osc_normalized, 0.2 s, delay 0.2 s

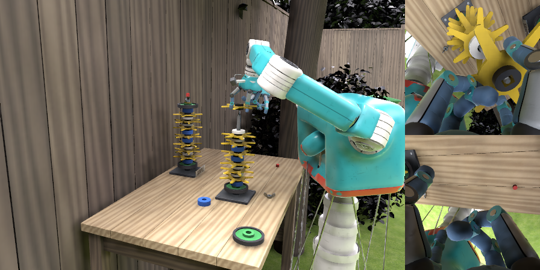R 260 -393 288, 11 22 -97, -95 -27 -17, 32, tips 0 -63 123, -12 0 103, 0 -18 79, -61 0 123. L 377 -24 356, 12 -17 -98, 98 -16 14, 23, tips 0 54 124, -11 0 103, 0 17 78, -52 0 125. Base. Camera 564 1225 543, -2 -97 -22, -100 2 1

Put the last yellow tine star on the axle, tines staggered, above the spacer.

[0.000, 0.000, 0.000, 0.000, 0.000, 0.000, 0.49, 0.000, 0.000, 0.000, 0.000, 0.000, 0.000, 0.000, 0.000, 0.000, 0.000, 0.000, 0.000, 0.005, -0.002, -0.144, 0.000, 0.000, 0.000, 0.87, 0.000, 0.000, 0.000, 0.000, 0.000, 0.000, 0.000, 0.000, 0.000, 0.000, 0.000, 0.000, 0.000, 0.000, 0.000]
